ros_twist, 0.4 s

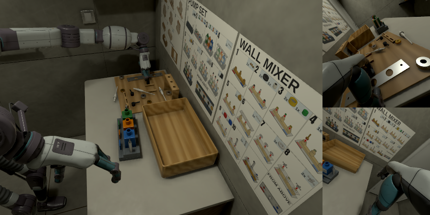R 612 -354 1210, 1 0 -100, 100 0 1, 119, tips 21 -14 152, 30 130 154, 6 130 154. L 801 532 889, 1 0 -100, -19 98 0, 29, tips 24 -24 134, 24 -92 135, 9 -55 93. Camera 765 -637 1711, 10 72 -69, 99 -11 2

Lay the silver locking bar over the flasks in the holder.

right_twist: {linear: {x: 0.000, y: 0.000, z: 0.000}, angular: {x: 0.00, y: 0.00, z: 0.00}}
right_gripper: {position: 0.119}
right_thumb: {thumb_x: 0.000, thumb_y: 0.000, thumb_z: 0.000}
right_index: {index_x: 0.000, index_y: 0.000, index_z: 0.000}
right_middle: {middle_x: 0.000, middle_y: 0.000, middle_z: 0.000}
left_twist: {linear: {x: -0.001, y: -0.001, z: 0.000}, angular: {x: 0.00, y: 0.00, z: 0.00}}
left_gripper: {position: 0.022}
left_thumb: {thumb_x: 0.000, thumb_y: -0.013, thumb_z: 0.000}
left_index: {index_x: 0.002, index_y: 0.016, index_z: 0.000}
left_middle: {middle_x: 0.000, middle_y: 0.000, middle_z: 0.000}
